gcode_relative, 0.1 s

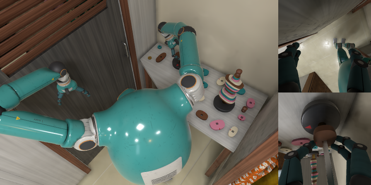R 474 -447 90, -48 -37 -80, 49 -87 11, 45, tips 0 -32 146, 12 35 147, -12 24 145. L 278 282 285, 7 7 -100, -8 -99 -8, 126, tips 0 75 145, 12 -74 147, -12 -74 147. Base. Camera -387 74 1113, 55 -11 -82, -34 -93 -10

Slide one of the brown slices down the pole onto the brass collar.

T1 G91 G1 X-0.1 Y-0.1 Z-1.3 A0.0 B0.0 C0.0 S29.6
T1 M100 (index) 0.0 1.6 0.7
